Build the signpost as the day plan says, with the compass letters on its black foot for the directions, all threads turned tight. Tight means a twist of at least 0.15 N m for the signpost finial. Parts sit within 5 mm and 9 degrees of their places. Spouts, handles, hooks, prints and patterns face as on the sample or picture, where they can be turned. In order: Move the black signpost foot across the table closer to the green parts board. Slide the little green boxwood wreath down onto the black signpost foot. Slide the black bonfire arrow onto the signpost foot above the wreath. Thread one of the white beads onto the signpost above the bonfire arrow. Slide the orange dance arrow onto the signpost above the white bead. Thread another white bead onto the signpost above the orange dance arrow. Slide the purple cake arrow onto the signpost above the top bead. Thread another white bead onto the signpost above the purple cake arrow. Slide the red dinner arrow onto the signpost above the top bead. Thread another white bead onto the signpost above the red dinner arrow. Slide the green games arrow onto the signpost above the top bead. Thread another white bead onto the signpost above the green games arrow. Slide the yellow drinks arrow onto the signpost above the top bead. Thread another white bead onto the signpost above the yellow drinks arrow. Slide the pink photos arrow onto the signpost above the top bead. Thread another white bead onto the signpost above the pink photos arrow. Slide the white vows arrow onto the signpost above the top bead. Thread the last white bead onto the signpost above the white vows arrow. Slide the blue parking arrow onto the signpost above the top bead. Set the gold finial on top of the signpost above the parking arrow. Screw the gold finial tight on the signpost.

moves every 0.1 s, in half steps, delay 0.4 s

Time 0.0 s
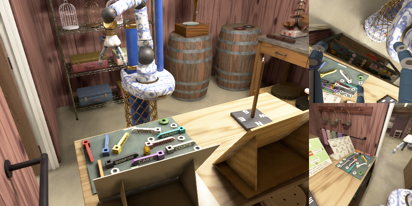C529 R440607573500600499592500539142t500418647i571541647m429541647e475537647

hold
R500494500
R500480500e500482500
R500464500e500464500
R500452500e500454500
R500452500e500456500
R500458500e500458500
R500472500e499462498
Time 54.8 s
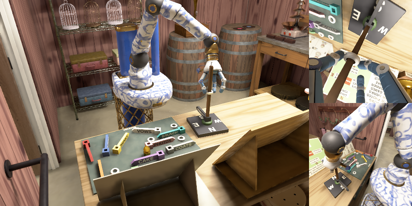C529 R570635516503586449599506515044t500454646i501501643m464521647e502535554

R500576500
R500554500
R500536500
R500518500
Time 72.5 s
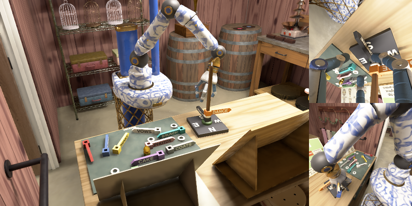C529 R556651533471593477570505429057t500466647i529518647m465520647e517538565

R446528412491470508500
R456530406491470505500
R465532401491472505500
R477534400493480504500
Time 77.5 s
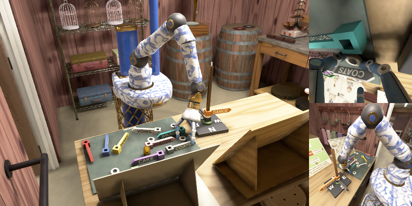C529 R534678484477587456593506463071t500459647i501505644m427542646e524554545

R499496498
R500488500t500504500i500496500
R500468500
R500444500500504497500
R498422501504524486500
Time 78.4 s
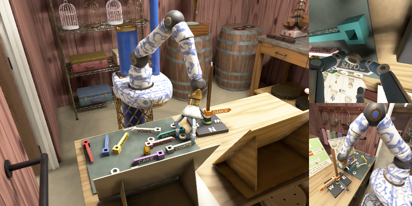C529 R534669483477587457592504460072t500457647i502504645m427542646e517546546

R505408509516574472500
R505408512515574474500
R507408515516574479500
R508406516517576483500
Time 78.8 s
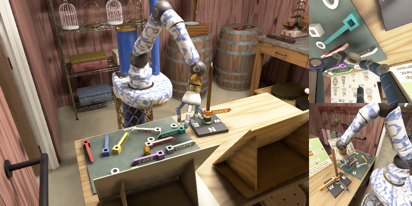C529 R534650485482594471566489425072t500457647i502504645m427542646e504537549

R510408518520578486500
R512410521520578489500
R515410521521578493500
R518412524522576498500
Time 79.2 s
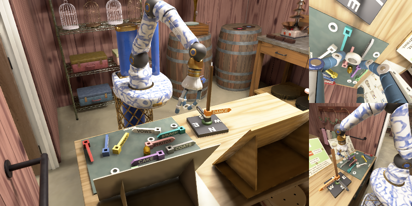C529 R535631488488599490517492402072t500457647i502504645m427542646e498534553

R520416528524576501500
R525418531525576505500
R529422535528576508500
R539428541529574513500
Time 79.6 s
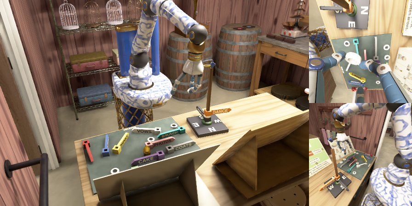C529 R538612493495599509463506407072t500457647i502504645m427542646e497533553

R544438544528572516500
R554452549529572520500
R560468551531570521500
R554488544527556520500
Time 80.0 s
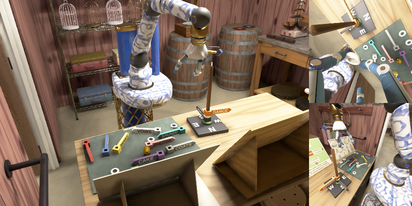C529 R544595501501596528421518441072t500457647i502504645m427542646e499535551

R541500531520540515500
R522502518512520508500
R507500505504508502500
hold
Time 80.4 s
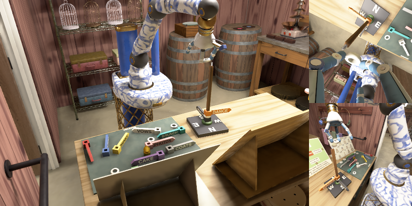C529 R555586511506589545401512489072t500457647i502504645m427542646e505538549

hold
R500520500501498502500
R502540499501498504500
R502542499
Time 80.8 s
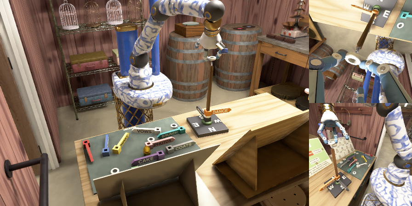C529 R559586514508586550400507504072t500457647i502504645m427542646e506539548

R500532500
R498526501
R500526500498500501500
R500536500
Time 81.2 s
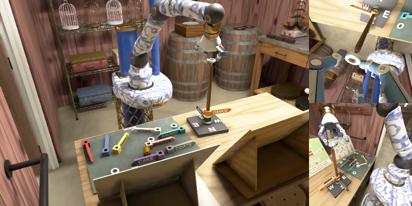C529 R559591514506586551400505503072t500457647i502504645m427542646e507540548

R500550500
R499570498
R499588498
R500598500
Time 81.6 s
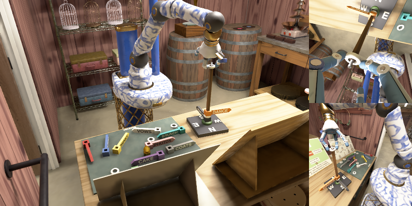C529 R559597514505586550400505503072t500457647i502504645m427542646e507540548

R500600500
R500600500
R500598500
R500596500
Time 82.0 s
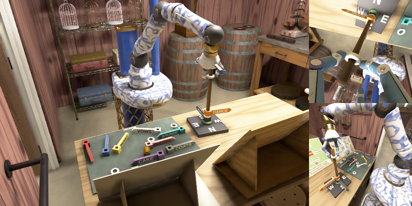C529 R559613514505586551400504503072t500457647i502504645m427542646e509542546

R500594500
R500586500
R500572500
R498550501
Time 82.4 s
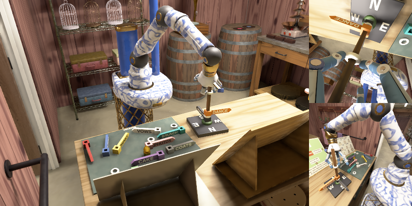C529 R559634514505586551400504503072t500457647i502504645m427542646e514547542

R498532501
R500514500
hold
R500500500
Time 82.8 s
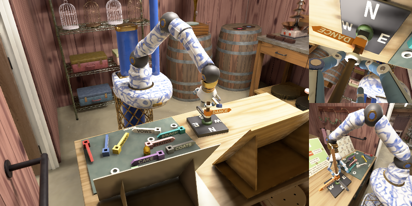C529 R559651514505586551400504503072t500457647i502504645m427542646e517553538

hold
Rt500492500i502501500
Rt500491500m506497502
Rt500491500
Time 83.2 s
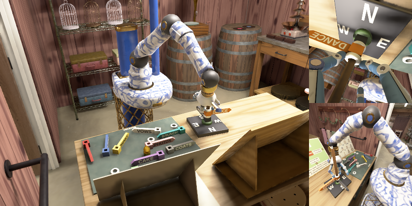C529 R559654514506586550400505503072t500457647i502504645m427542646e518554537

Rt500492500i503501500m506497503
Rt500495499i503500500m506496502
Rt500499499i503500500m506496502
Ri503500500m506496502
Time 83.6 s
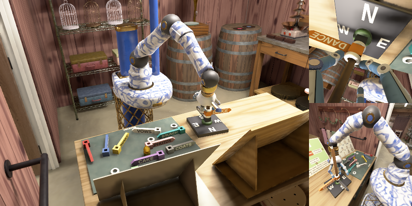C529 R559654514506586550400505503075t500450647i503505645m430540647e518554537

Ri503501500m506497502
Ri503501500m506497502
Ri503501500m506497501
Rm506496501
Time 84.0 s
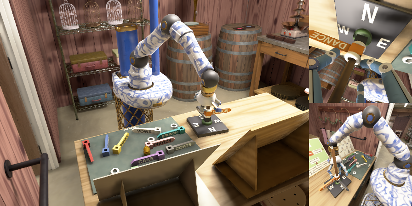C529 R559654514506586550400505503075t500445647i506505645m437536649e518554537

Ri503501500m505497501
Ri503501500m505497501
R499498496i513507502m508495499
R500484482m507496499
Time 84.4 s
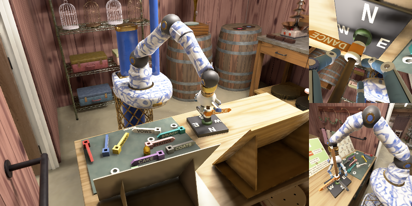C529 R559654514506586550400505503071t500445646i510506644m444532651e518554537

R499470464500502500500m507496499
R489460442497508500500m507496498
R474460428497516500500m507496498
R452474423494528499500m506497497
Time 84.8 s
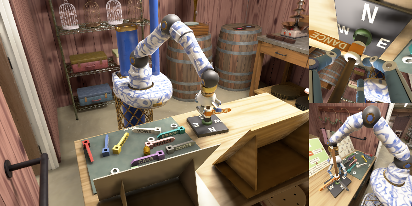C529 R559654514505586550400505503070t500445646i517509645m452527651e517554537

R433494425491534502500m506497497
R421504430491538502500
R417510434493538504500
R415516438491538505500
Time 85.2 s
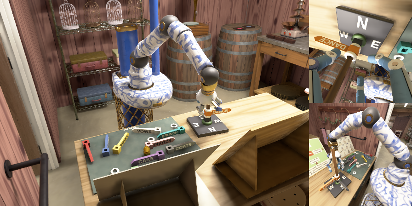C529 R556646501510587548401505511069t500445646i523513646m460523649e513554533

R416518439491538505500
R415520441492538506500
R415522441492538506500
R416524442492538506500
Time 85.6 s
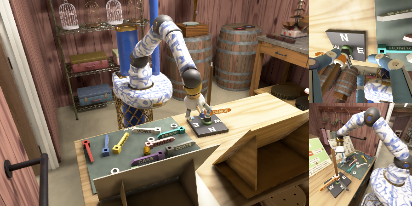C529 R540647486520590539407504537065t500445646i523513646m465520647e506553529

R416526442492538506500
R417530444494538508500
R420530444494538508500
R417534444494538508500
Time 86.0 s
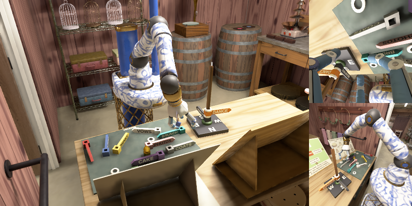C529 R523652473526593528421504561065t500445646i523513646m465520647e499554525

R423534447494536508500
R436530454496530508500
R456524466497522505500
R478514482497512503500
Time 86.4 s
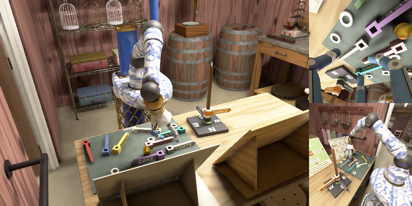C529 R506658461527595517440503580065t500445646i523513646m465520647e494559519

R491504495
hold
hold
Rt500512500i495498500m504498500
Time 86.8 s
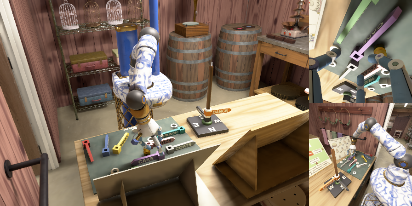C529 R494664452526596510457503590065t500445646i523513646m465520647e491564515

Rt500521502
Rt500521501m503498500
Rt500520500i498499500
Rt500515499
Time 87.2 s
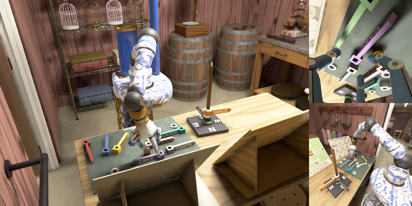C529 R494664451526596509458503591065t500446646i523513646m465520647e491564515

Rt500510499
hold
hold
hold
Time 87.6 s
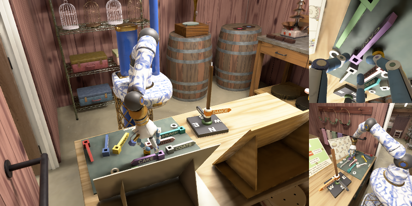C529 R494664451526596509458503591041t500472648i519511646m469518647e491563515

R500526500
R500552500
R502554499
R502538499
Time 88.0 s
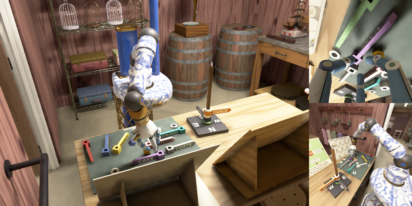C529 R494664451526596509458503591037t500479647i518511647m469518647e491563515

R500518500
R498508501
hold
hold
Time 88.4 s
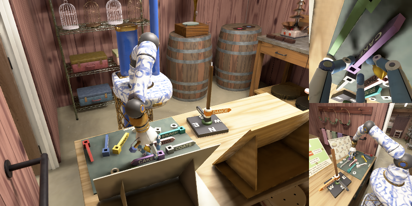C529 R494674451526596509458503591037t500479647i518511647m469518647e491569512

Rt500505501i496498500m505497500
hold
Rt500505501i496497500m505497500
Rt500506500i497497500m503498500
Rt500506500i497496500m504498500
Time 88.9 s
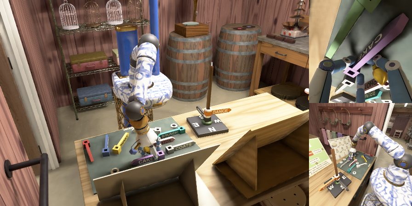C529 R494675451526596509458503591036t500479647i518511647m469518647e491569512

Rt500506499i496496499m505496499
R500500500t500508498i496495499m506495499
Rt500511496i495493497m506494498
Rt500513494m506493497
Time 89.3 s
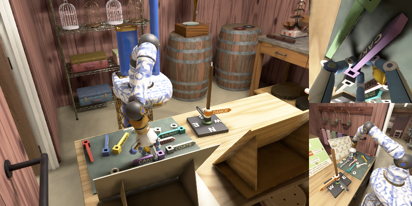C529 R494675451526596509458503591028t500484649i515509647m473516647e491569512

Rt500515493i496492497
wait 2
R500476500
R501446502
R505416503500490500500m500497500
R511400507500480500500m500496499
